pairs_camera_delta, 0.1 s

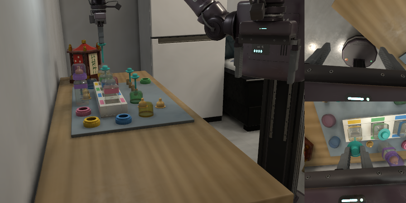R -230 -277 1331, 3 95 30, 24 28 -93, 21. L 259 -62 682, 3 95 30, -77 -16 61, 110. Base. Camera 384, -3 -95 -30

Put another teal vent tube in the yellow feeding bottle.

R: position x=-1 y=+9 z=+2 rotation rx=+0.1 ry=+0.0 rz=+0.0 grip=-6 | L: position x=+0 y=+0 z=+0 rotation rx=+0.1 ry=+0.0 rz=+0.0 | base forward=+0 left=+0 turn_left=+0.0
